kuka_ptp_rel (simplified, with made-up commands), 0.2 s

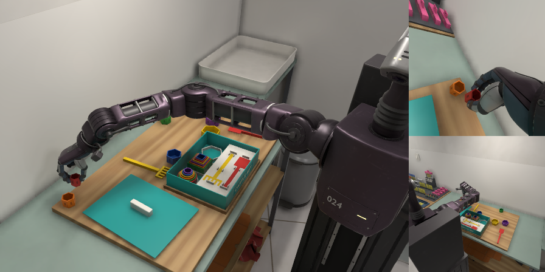R joints 16 84 -17 73 -116 56 -145, 428 -628 91, 0 0 -100, 71 -70 0, 20, tips 12 22 104, 20 55 105, 5 55 105, -9 35 47, -18 36 43. Torso joints 603. Base. Camera 745 107 773, -62 -53 -58, -67 74 5

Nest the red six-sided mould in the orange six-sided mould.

PTP_REL {A1 8.83, A2 -6.45, A3 0.12, A4 -4.71, A5 -2.53, A6 3.72, A7 -10.42}
GRIP(5.6)
